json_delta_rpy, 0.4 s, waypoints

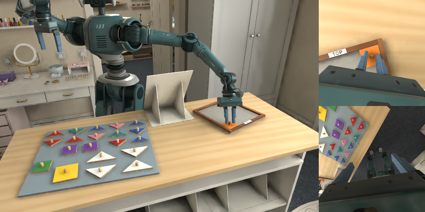R 416 18 405, 0 0 -100, 0 -100 0, 110. L 80 805 40, 32 22 -92, 57 -82 0, 24. Base. Camera 1074 1006 613, -76 -47 -45, -51 86 -4

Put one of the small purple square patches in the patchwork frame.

{"right": {"position": {"x": -0.1, "y": 0.1, "z": -0.2}}, "left": {"position": {"x": 13.8, "y": -6.8, "z": 27.2}, "rotation": {"roll": 0.0, "pitch": -0.1, "yaw": -2.5}}, "base": {"forward": -0.2, "left": -0.1, "turn_left": 0.0}}
